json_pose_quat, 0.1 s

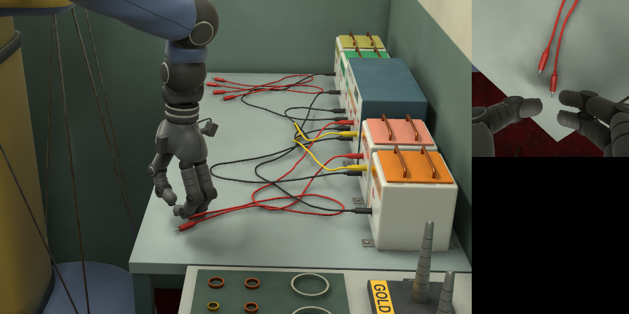R 445 -597 52, -7 -3 -100, 70 -71 -3, 19, tips 0 -22 159, 15 20 160, -15 20 160. Base. Camera 604 -1704 682, -4 90 -43, 100 5 0
{"arm": {"position": [0.445, -0.597, 0.052], "rotation": [0.000, 0.925, 0.379, -0.039], "gripper": 0.019, "thumb": [0.000, -0.022, 0.159], "index": [0.015, 0.020, 0.160], "middle": [-0.015, 0.020, 0.160]}, "base": [0.000, 0.000, 0.000]}

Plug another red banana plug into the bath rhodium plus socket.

{"arm": {"position": [0.465, -0.584, 0.027], "rotation": [-0.033, 0.928, 0.368, -0.054]}, "base": [0.000, 0.000, -0.001]}
